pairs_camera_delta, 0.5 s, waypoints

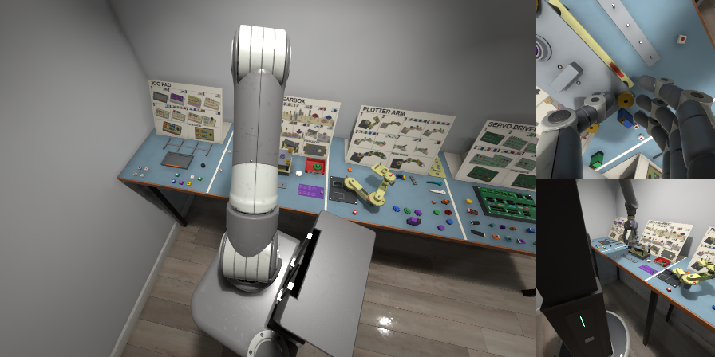R -58 -113 990, -3 58 82, -82 45 -35, 29, tips 0 -27 176, 30 25 178, 0 25 178, -30 25 178. Base. Head -64 56. Camera 873, 0 -56 -83

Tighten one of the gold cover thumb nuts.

position x=+0 y=-1 z=+1 rotation rx=+0.0 ry=-18.3 rz=-27.0 grip=-23 thumb thumb_x=+0 thumb_y=+6 thumb_z=+0 index index_x=+0 index_y=-5 index_z=+0 middle middle_x=+0 middle_y=-5 middle_z=+0 ring ring_x=+0 ring_y=-5 ring_z=+0 | base forward=+0 left=+0 turn_left=+0.0
